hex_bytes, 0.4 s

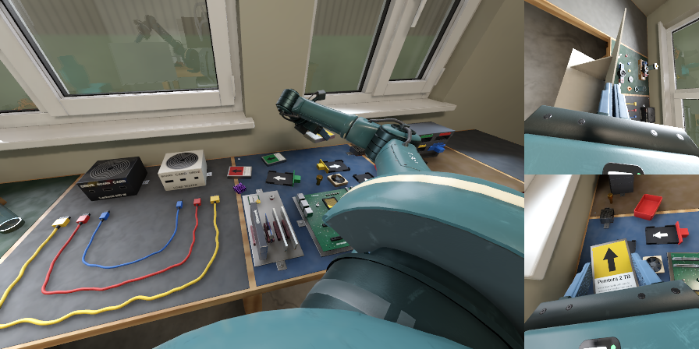R 223 292 634, 68 64 34, 45 0 -89, 69. L -550 26 -289, -68 65 35, -2 -50 87, 2. Base. Head -42 38. Camera 464, 0 62 79, 100 0 0

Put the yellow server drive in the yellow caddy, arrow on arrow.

4D2808AEF5C68009DE74E800800800800800800FF3800800800800800
